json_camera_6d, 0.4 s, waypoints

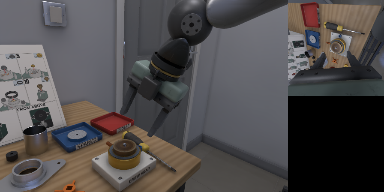R -12 53 425, -41 80 44, 77 56 -30, 70. Camera 323, 5 -95 -31
{"arm": {"position": [-0.012, 0.053, 0.425], "rotation": [0.484, -0.222, 0.846, 0.774, 0.560, -0.296], "gripper": 0.070}}

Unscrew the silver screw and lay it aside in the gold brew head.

{"arm": {"position": [-0.032, 0.072, 0.440], "rotation": [0.907, -0.023, 0.420, 0.385, 0.449, -0.807], "gripper": 0.020}}
